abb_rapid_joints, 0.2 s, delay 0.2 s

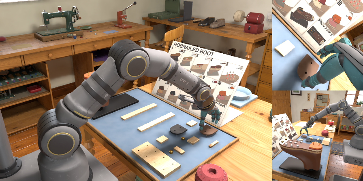R joints 19 42 10 85 3 18 -17, 623 -83 51, 0 0 -100, 100 0 0, 73, tips 13 -3 104, 18 82 105, 3 82 105. Torso joints 501. Base. Camera -140 -553 609, 58 69 -43, 76 -64 -1
MoveAbsJ [19.3,41.6,10.5,85.4,3.5,17.5,-16.8], vmax, fine, tool0;
g_MoveTo 72.6;
Set_thumb [13.2,-3.1,104.5];
Set_index [17.6,81.9,105.1];
Set_middle [3.2,82.3,105.3];
Set_torso [501.0];
Set_base [0.0,0.0,0.0];

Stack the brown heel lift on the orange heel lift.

MoveAbsJ [19.3,41.8,10.5,85.8,3.4,16.7,-16.8], vmax, fine, tool0;
g_MoveTo 72.9;
Set_thumb [13.1,-3.1,104.5];
Set_middle [3.2,82.5,105.3];
Set_base [0.1,-0.1,0.0];
